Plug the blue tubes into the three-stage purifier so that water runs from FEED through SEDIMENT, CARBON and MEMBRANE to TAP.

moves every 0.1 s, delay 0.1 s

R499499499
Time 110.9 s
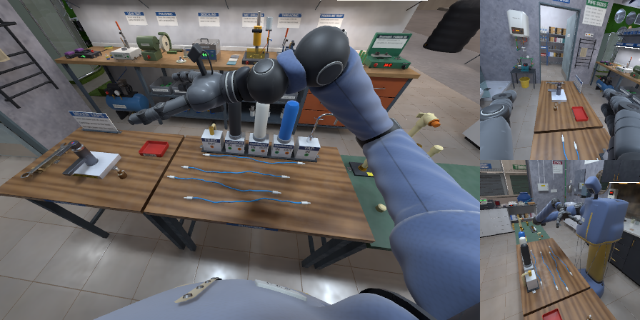C547 R456545350407525528528496596152t500408677i515590678m485590678e618582359

R499497499
R499493499e503498497
R498487498e503491497
R498481498e503485497
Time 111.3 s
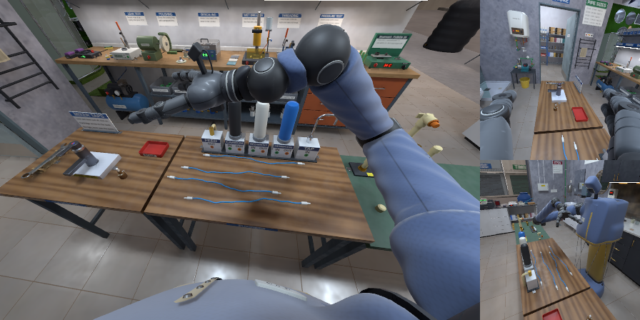C547 R456545350407525528528496596152t500408677i515590678m485590678e618583359

R498477498e503481498
R499472499e503477499
R499474499e504479498
R499476499e504480498
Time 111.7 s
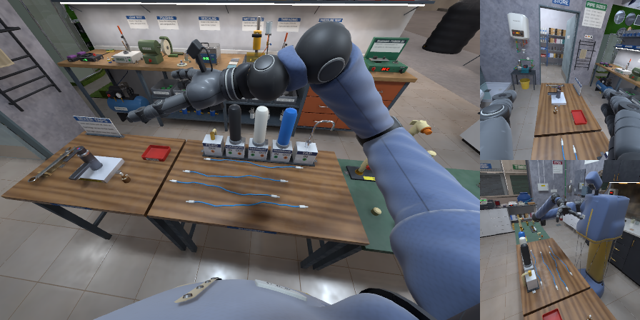C547 R456543350407525528528496596152t500408677i515590678m485590678e618580360

R498482498e504486497
R498481498e503486497
R498479499e503485497
R499478499e504483497
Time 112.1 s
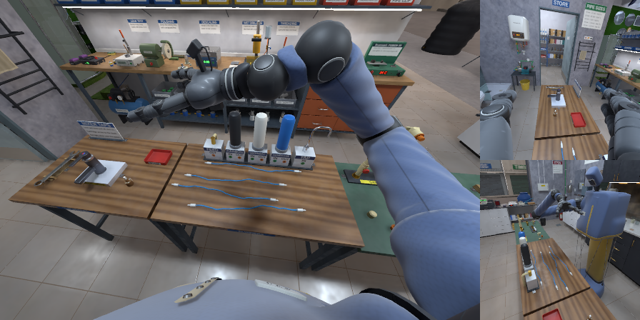C547 R455543350407525528528496596152t500408677i515590678m485590678e618580360

R499480498e504485497
R499480498e504485497
R498480499e503485497
R498480499e503485497
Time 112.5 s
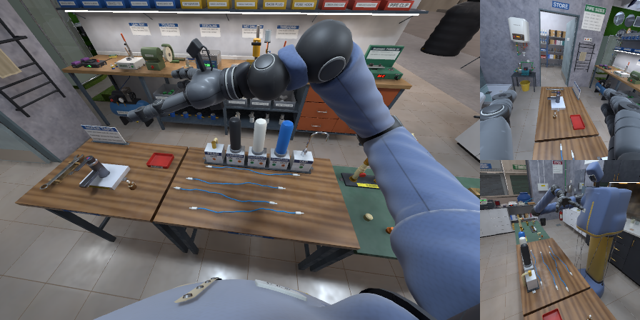C547 R456543350407525528528496596152t500408677i515590678m485590678e618580360

R498480498e504485497
R499479498e504484497
R499479499e504485497
R498482499e504487497
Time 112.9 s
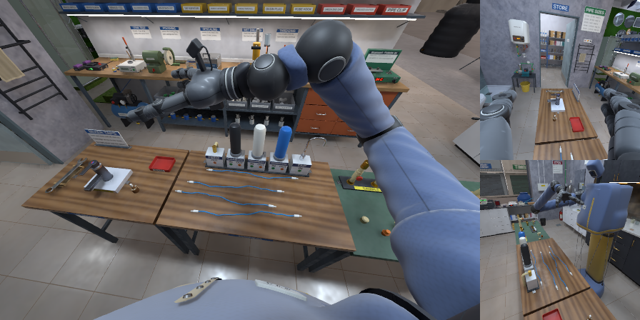C547 R456543350407525528528496596152t500408677i515590678m485590678e618580360

R498486498e504491496
R498490498e504496495
hold
R499499499
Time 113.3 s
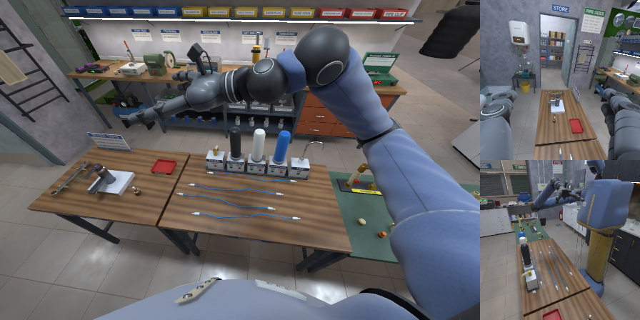C547 R455545350407525528528496596152t500408677i515590678m485590678e618582359

hold
hold
hold
B499502500
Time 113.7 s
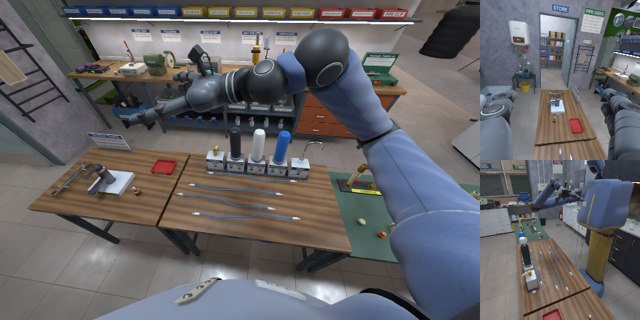C547 R456545350407525528528496596152t500408677i515590678m485590678e618582359

B495509500
B489519500
B483530500
B477539500
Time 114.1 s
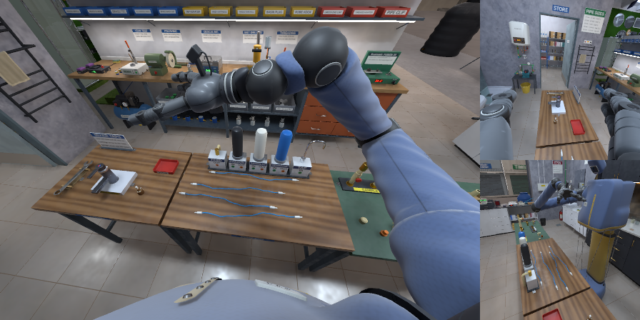C547 R454545349407525528528496596152t500408677i515590678m485590678e615582359

B473547500
B470553500
B469554500
B469554500
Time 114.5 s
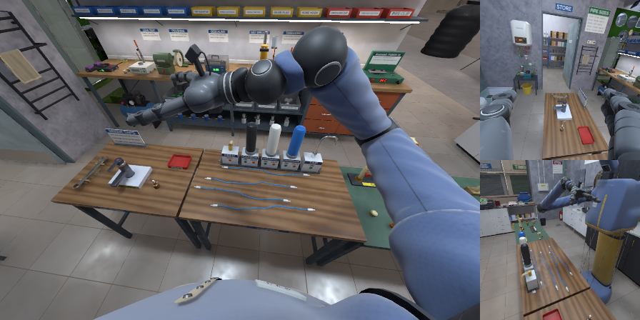C547 R455545349407525528528496596152t500408677i515590678m485590678e618582360

B471552500
B474546500
B478538500
B484528500
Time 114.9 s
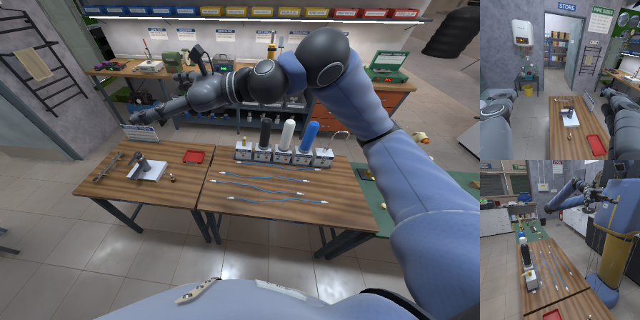C547 R456545350407525528528496596152t500408677i515590678m485590678e621582360

B490517500
hold
hold
hold
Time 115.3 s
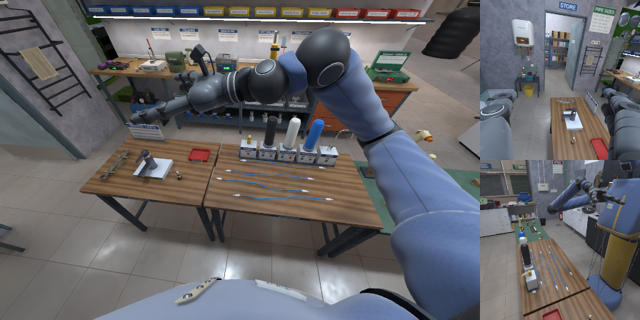C547 R456545351407525528528496596152t500408677i515590678m485590678e619583359

hold
hold
hold
hold
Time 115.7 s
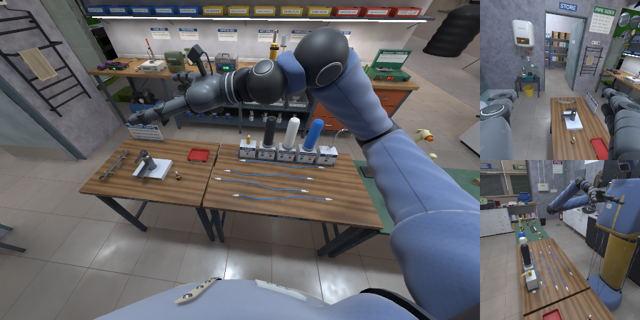C547 R455545350407525528528496596152t500408677i515590678m485590678e618582359

hold
R500499499
hold
hold
